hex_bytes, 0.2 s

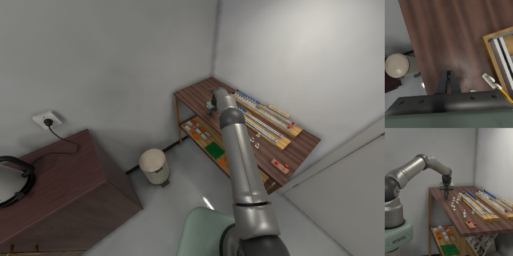R 138 695 773, -15 93 33, 91 0 41, 8. Base. Camera 1544, 0 75 66, 100 0 0

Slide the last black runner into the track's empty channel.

800800800800800800FED800800800
